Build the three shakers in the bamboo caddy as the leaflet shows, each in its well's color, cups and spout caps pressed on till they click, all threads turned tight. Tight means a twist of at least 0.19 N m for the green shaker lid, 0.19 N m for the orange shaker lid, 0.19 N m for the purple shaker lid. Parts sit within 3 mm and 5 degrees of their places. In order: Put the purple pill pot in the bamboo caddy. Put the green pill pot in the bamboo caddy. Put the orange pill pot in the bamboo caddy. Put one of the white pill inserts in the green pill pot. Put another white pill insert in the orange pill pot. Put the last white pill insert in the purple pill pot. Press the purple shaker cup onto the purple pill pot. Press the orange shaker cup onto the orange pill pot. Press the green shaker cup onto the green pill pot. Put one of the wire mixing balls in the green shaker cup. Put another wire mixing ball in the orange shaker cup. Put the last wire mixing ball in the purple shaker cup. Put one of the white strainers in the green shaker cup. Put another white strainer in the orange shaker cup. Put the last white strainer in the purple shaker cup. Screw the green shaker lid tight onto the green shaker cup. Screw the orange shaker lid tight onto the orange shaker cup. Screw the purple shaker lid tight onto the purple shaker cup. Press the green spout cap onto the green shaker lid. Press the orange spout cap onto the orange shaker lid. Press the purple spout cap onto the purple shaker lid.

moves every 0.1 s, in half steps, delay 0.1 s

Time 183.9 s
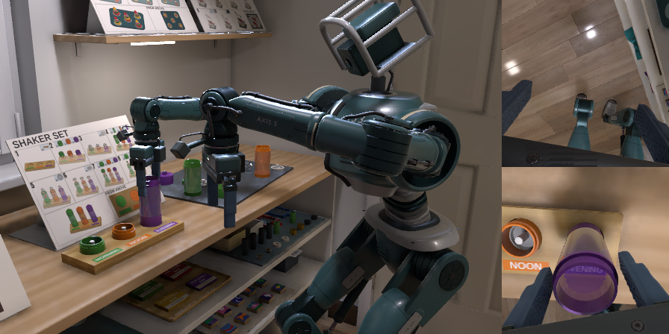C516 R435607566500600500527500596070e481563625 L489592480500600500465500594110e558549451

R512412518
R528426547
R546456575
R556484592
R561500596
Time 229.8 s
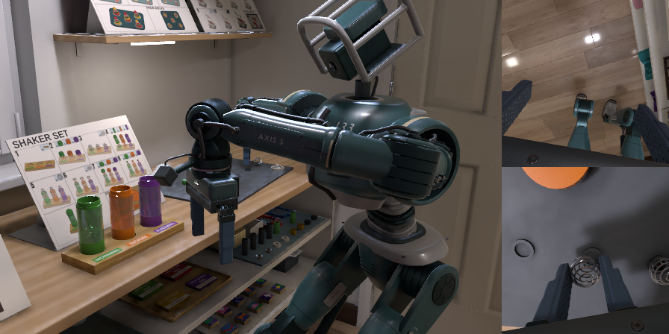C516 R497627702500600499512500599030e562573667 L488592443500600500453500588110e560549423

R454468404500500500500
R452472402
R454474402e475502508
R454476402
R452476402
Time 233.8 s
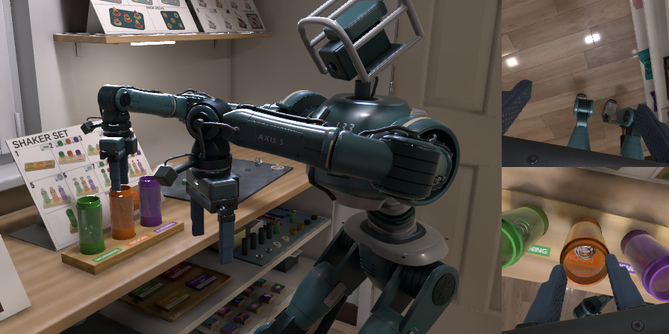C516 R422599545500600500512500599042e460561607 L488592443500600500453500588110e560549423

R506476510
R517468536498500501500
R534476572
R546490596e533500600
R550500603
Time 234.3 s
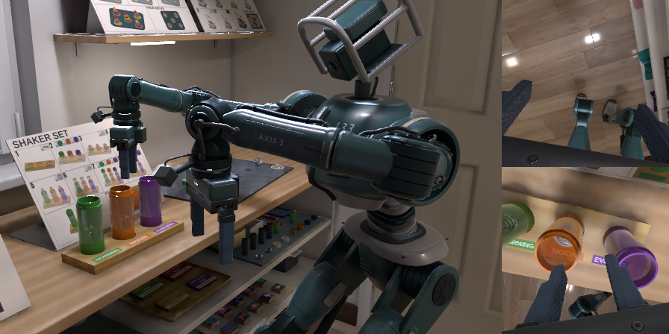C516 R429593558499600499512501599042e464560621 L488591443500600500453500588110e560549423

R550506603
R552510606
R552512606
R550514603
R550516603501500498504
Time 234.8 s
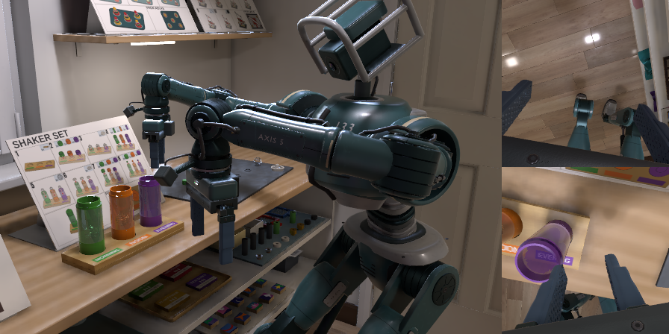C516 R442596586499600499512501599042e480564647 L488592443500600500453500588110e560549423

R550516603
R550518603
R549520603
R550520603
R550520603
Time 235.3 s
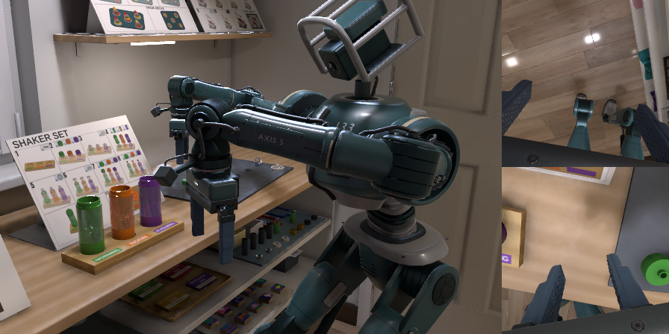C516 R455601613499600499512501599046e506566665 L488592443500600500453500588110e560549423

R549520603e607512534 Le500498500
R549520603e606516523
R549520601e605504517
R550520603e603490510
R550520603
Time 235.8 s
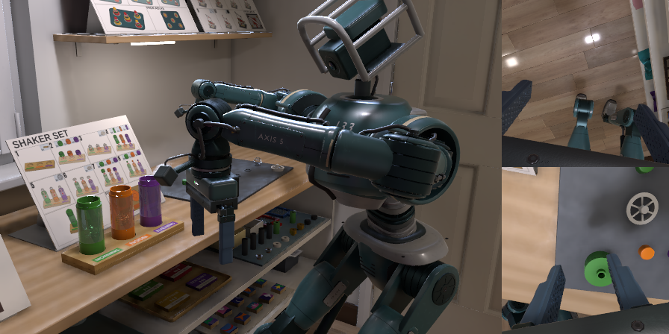C516 R468606641500600499512501599046e535567671 L488592443500600500453500588110e560549423

R549520603
R549520603
R549518603
R549520603e556510486
R549520603
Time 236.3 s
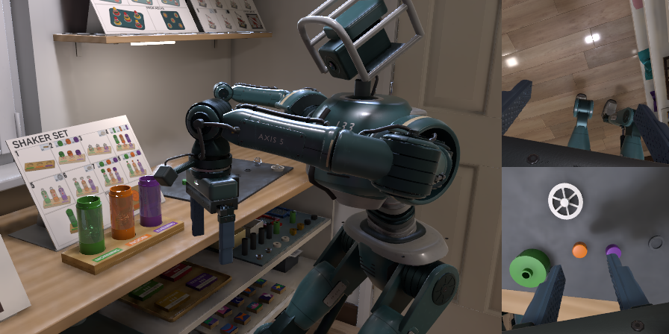C516 R481612668500600498512502599046e555567669 L488592443500600500453500588110e560549423

R550520603
R550518603
R549520603
R549520603e514508495 Le500498500
R549520603502500499500e502508499
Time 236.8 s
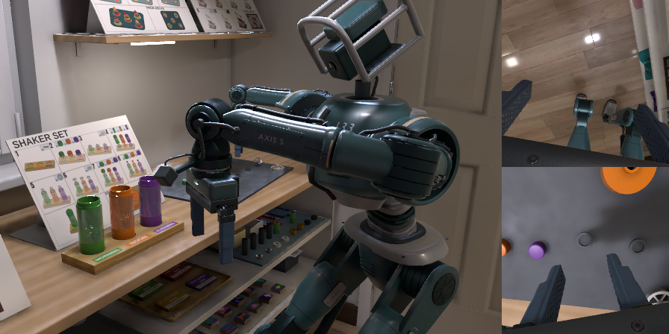C516 R493617693500600498512502599046e562568667 L488592443500600500453500588110e560549423

R550520603e496508501
R549520603e489504503
R549520603
R542518588
R528514564
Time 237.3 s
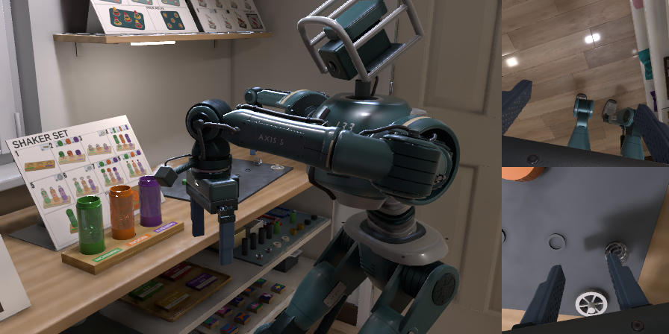C516 R507623721500600498512502599046e558569668 L488592443500600500453500588110e560548423

R515510537
hold
R499502502
R498500499
hold
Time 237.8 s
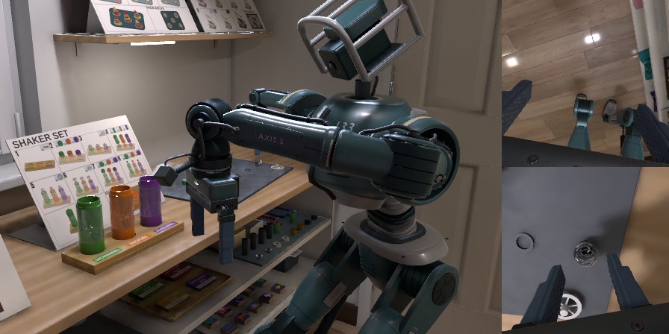C516 R509624726500600499512501599046e556570669 L488592443500600500453500588110e560548423

R500506500
R500516500
R499528502
R499540502
R500540500
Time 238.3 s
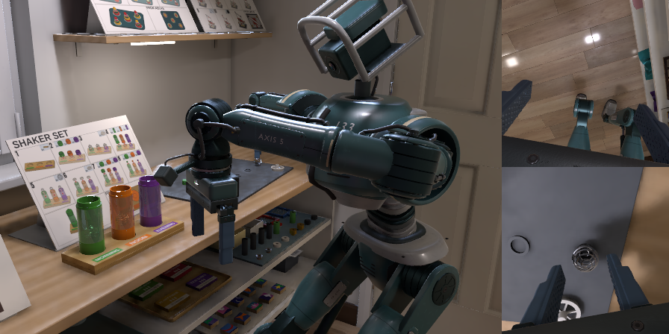C516 R509630726500600499512501599046e556572669 L488592443500600500453500588110e560548423

R500530500
R500518500502500501460
R500508500502500501460
R500502500500500500460
R500500500500500500466
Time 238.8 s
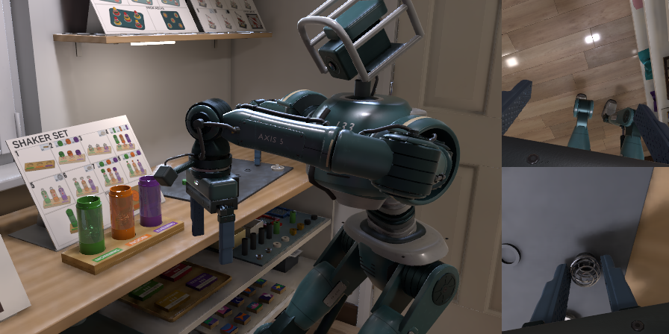C516 R509634726500600499512501599031e556574669 L488592443500600500453500588110e560548423

hold
hold
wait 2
R499482498
R493462488
R479452455
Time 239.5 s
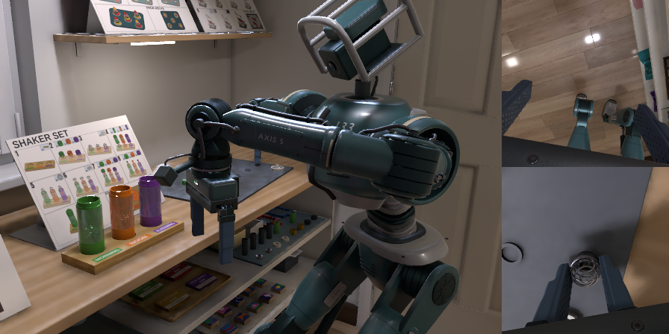C516 R508630725500600500512500599030e557573668 L488592443500600500453500588110e560548423

R464456422
R456464405
R453470400
R451474397
R452476396
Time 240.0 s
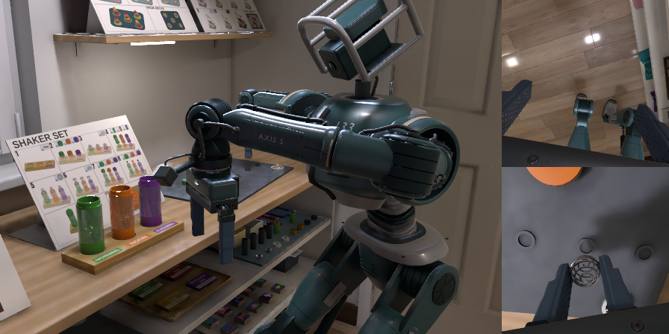C516 R497621702500600500512499599030e563569667 L488592443500600500453500588110e560548423

R452476396
R452476396498498499500e484500506
R452476396e477504508
R451476397
R451476397
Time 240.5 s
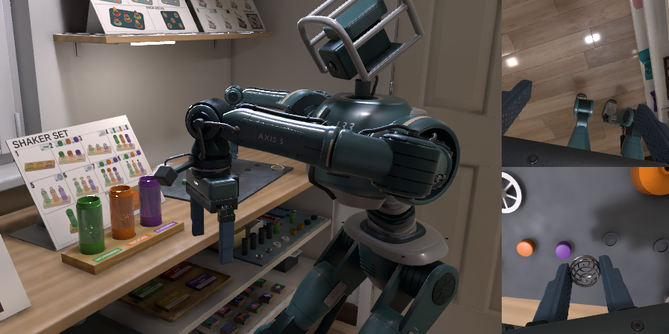C516 R485614675500600501511499599030e559568668 L488591443500600500453500588110e560548423

R451476397
R451476397
R453476398498498501500
R453476398e427480509 Le502500501
R453476398e417480506
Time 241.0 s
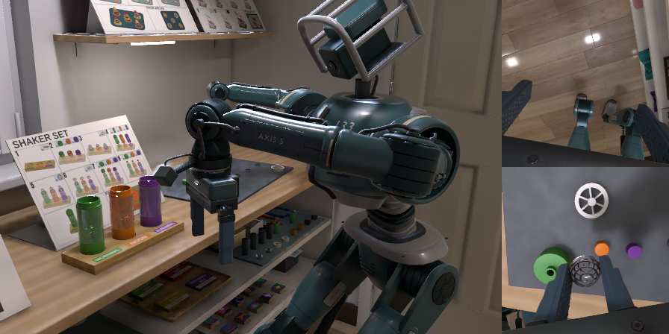C516 R473607648500600500510500599030e543564671 L488592443500600500453500588110e560548423

R453476398
R453476398
R453478398
R453476400500498500500
R453476400
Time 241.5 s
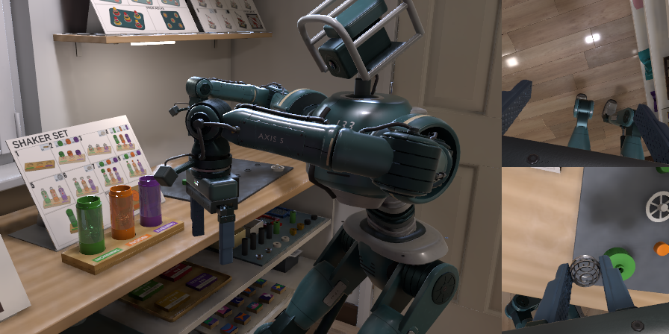C516 R461601621500600501510499600030e515563668 L488592443500600500453500588110e560548423

R451476397
R451476397
R453476400
R453476400
R451476397
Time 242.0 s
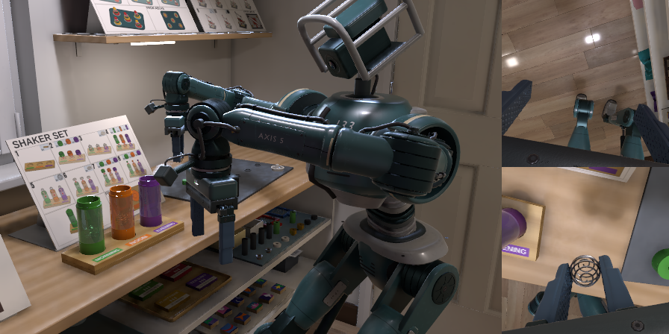C516 R448594594500600501509499600030e486565652 L488592443500600500453500588110e560548423

R453478398500498500500e418494415 Le502500501
R453482400e430486414 Le498510499
R457498409e445490423
R462520421e460496435
R478540452
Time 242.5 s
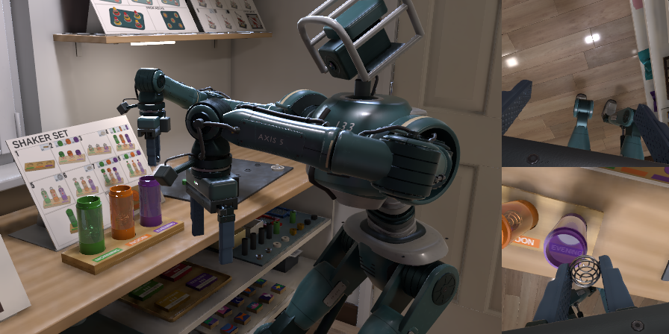C516 R437593568501600501508499600030e468563630 L488592443500600500452500588110e560549423

R492544483
R499530502
hold
hold
hold
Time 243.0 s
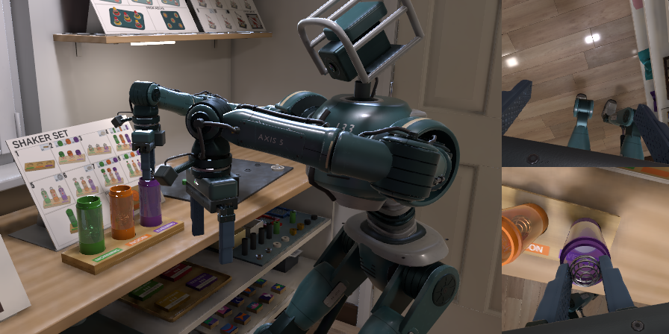C516 R436599566500600501508499600030e468565630 L488592443500600500453500588110e560549423

R500500500500500500512
hold
hold
hold
R501492504
R502476509
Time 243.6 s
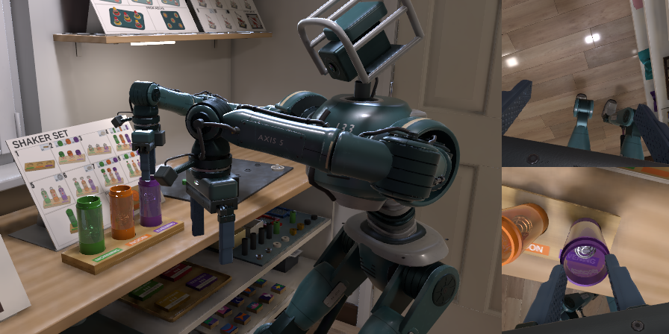C516 R436599566500600501508499600042e468565630 L488592443500600500453500588110e560549423

R505472535498500501500
R510484571
R514502601
R514512608
R515518606
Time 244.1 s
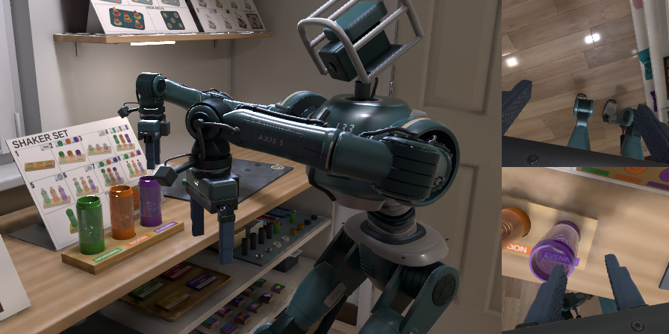C516 R438595583500600499508501600042e478565644 L488592443500600500453500588110e560549423

R514520608
R514522608
R515524606
R515524606500500500485
R513524605
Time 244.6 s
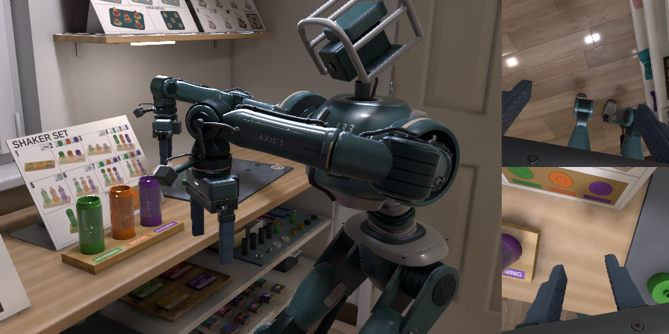C516 R442601611500600499508501600042e497566661 L488592443500600500453500588110e560549423

R514524608
R515524606
R515524606
R515524606
R514522608
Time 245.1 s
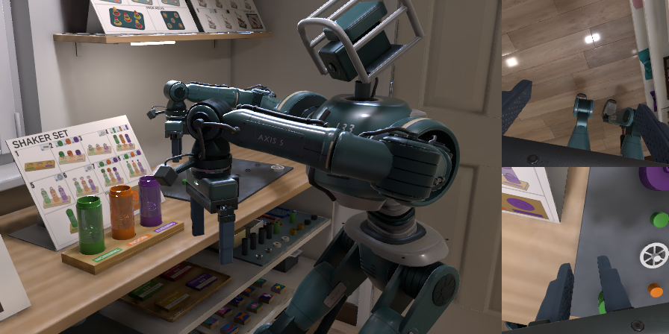C516 R445608639500600499508501600027e515564668 L488592443500600500453500588110e560549423

R514522608502502501500
R515524606e535500508
R515524606e528502505
R513524605e515504504
R515524606
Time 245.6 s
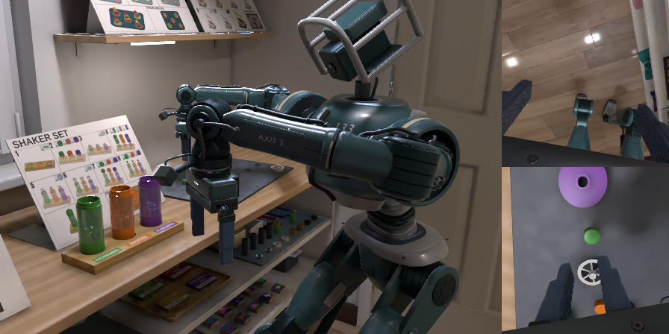C516 R449614667500600499509501600027e524563670 L488591443500600500453500588110e560549423

R514524608
R516524608502502499500
R515522606
R513522605
R511522603
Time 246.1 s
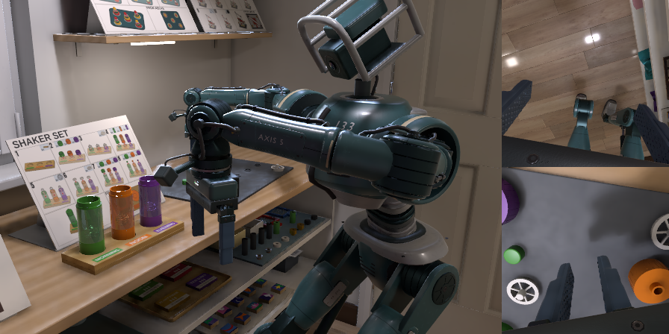C516 R452620696500600499510501599027e521564670 L488592443500600500453500588110e560549423

R512522599
R511522588
R507518566
R501512540
R500506516
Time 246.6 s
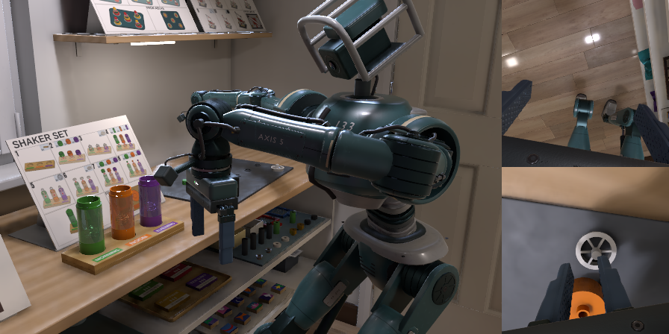C516 R455626718500600498510502599027e508566666 L488592443500600500453500588110e560549423

hold
hold
R498514501
R498528501
R498532499
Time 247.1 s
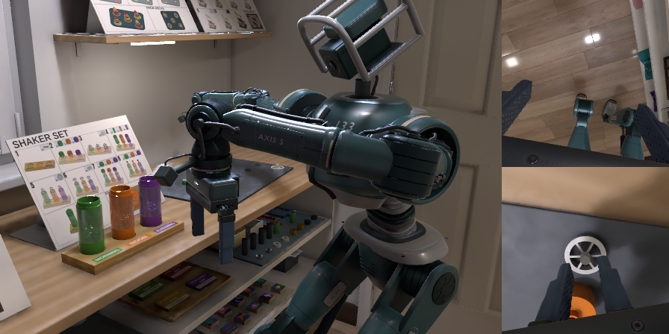C516 R455627719500600499510501599027e507566665 L488592443500600500453500588110e560549423

R500524500500500500473
R500514500
R498506499
hold
R500502500
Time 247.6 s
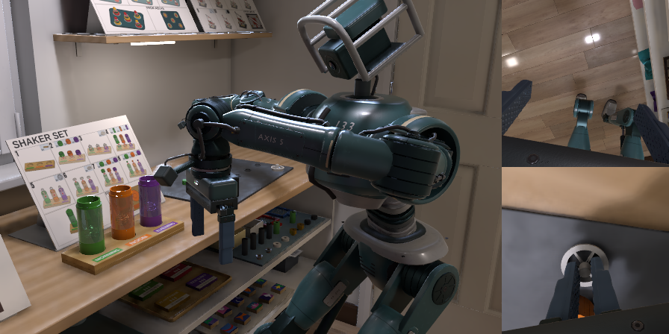C516 R455633719500600499510501599011e505567665 L488592443500600500453500588110e560549423

hold
hold
hold
hold
R501482498
R500460492
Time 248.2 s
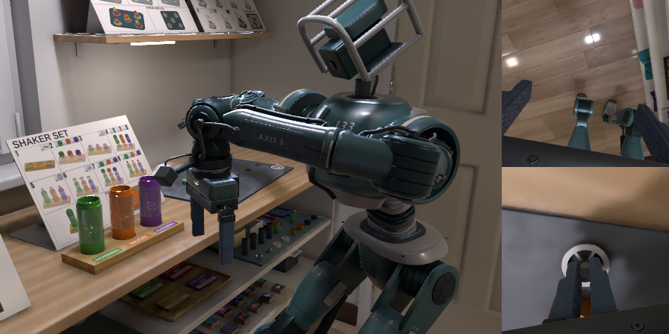C516 R455632719500600499510501599011e505567665 L488592443500600500453500588110e560549423

R496438470
R491428443
R487434418e564490517
R486450401500500500500
R484466392
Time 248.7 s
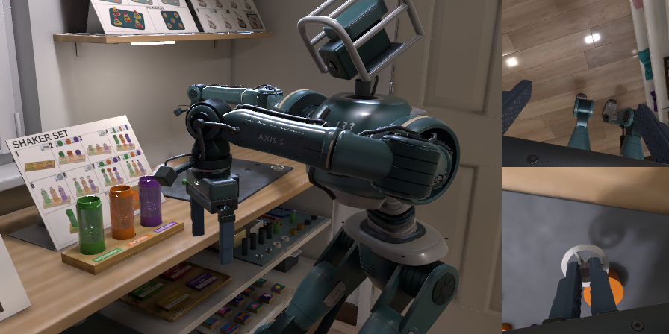C516 R453615703499600500510500599011e520564669 L488592443500600500453500588110e560549423

R485476388
R484482386
R484484386
R482486383
R482486383
